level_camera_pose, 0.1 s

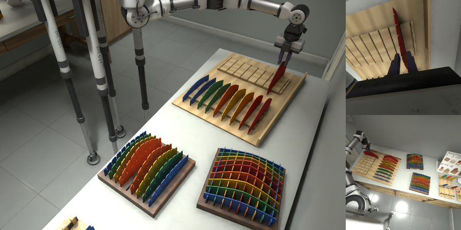R 508 674 1054, 0 100 0, 79 0 -61, 18. Base. Camera 1631, 0 69 72, 100 -1 0
R627669514500600500579500439018 B500500500

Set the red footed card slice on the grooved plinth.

hold
